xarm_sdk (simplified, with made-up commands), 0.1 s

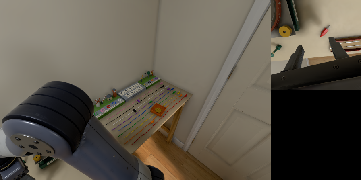R 407 303 880, 0 0 -100, -98 -21 0, 60. Base. Camera 5 97 1428, 59 -52 -62, -66 -75 0
arm.set_servo_cartesian([406.6, 302.7, 879.6, -179.8, 0.2, -77.7])
arm.set_gripper_position(466)
base.move(0.0, 0.0, 0.0)

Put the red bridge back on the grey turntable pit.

arm.set_servo_cartesian([375.0, 317.2, 869.4, -180.0, 0.4, -55.8])
base.move(0.0, 0.2, 0.0)
